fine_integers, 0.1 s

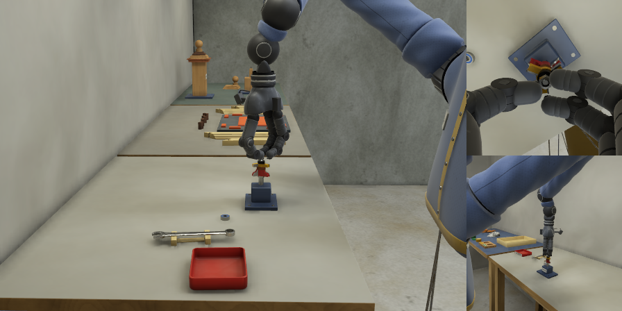R 575 -68 121, -1 -1 -100, -57 -82 1, 2, tips 0 -14 159, 15 14 161, -15 8 159. Base. Camera 447 1229 440, 15 -96 -23, -99 -15 -1
57451,-6813,12132,29921,-9292,-76,242,0,-1382,15868,1517,1423,16061,-1517,796,15917,0,0,0

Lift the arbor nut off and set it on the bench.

57295,-7133,12114,31191,-2978,-48,0,0,-1041,15690,1517,996,15846,-1517,847,15887,-1,-4,3
